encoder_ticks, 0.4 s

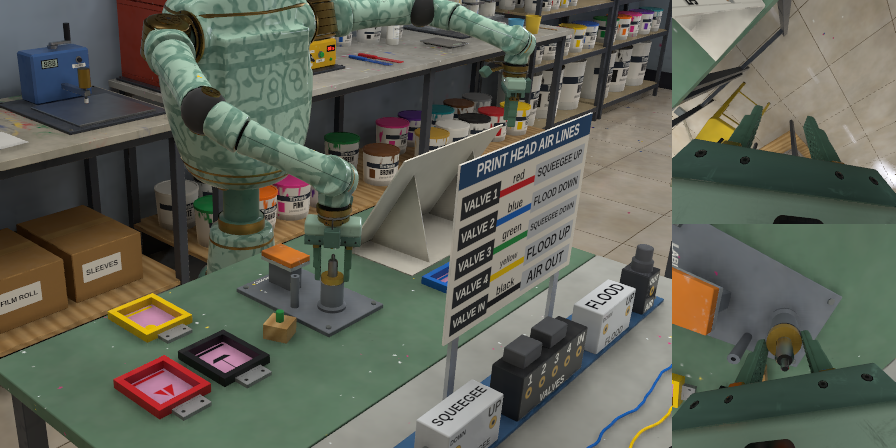R joints 77 27 -99 58 -117 82 -120, 555 -237 86, 0 0 -100, 78 63 0, 47. L joints 107 71 -121 65 129 -92 60, 437 596 230, 0 0 -100, -65 76 0, 59. Torso joints 479. Base. Camera 1560 -1337 830, -62 68 -39, 73 68 3
2919,2357,925,2709,717,2978,684,47,3267,2852,671,2790,3517,1007,2727,59,479,0,0,2048

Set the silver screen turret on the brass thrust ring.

2930,2363,921,2723,715,2989,688,58,3267,2852,671,2791,3517,1006,2727,59,479,0,0,2048
